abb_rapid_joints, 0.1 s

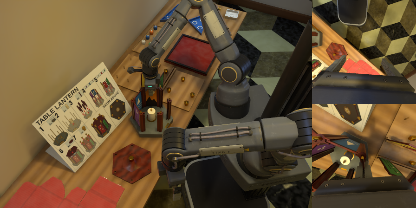R joints 46 33 43 112 -54 55 -139, 407 -297 944, -1 0 -100, -20 -98 0, 3. L joints -10 15 -2 96 -20 73 15, 435 222 1124, 0 0 -100, 0 100 0, 110. Torso joints 575. Base. Camera 556 573 1987, -12 -60 -79, -98 20 0
T_ROB_R: MoveAbsJ [45.9,32.5,43.2,112.4,-54.1,54.9,-138.8], vmax, fine, tool0;
T_ROB_R: g_MoveTo 3.1;
T_ROB_L: MoveAbsJ [-10.1,14.7,-1.7,96.2,-20.3,73.1,15.0], vmax, fine, tool0;
T_ROB_L: g_MoveTo 110.0;
Set_torso [575.1];
Set_base [0.0,0.0,0.0];

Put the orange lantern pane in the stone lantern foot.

T_ROB_R: MoveAbsJ [45.9,32.7,43.1,112.3,-54.2,54.9,-138.8], vmax, fine, tool0;
T_ROB_R: g_MoveTo 18.1;
Set_base [0.0,0.1,0.0];
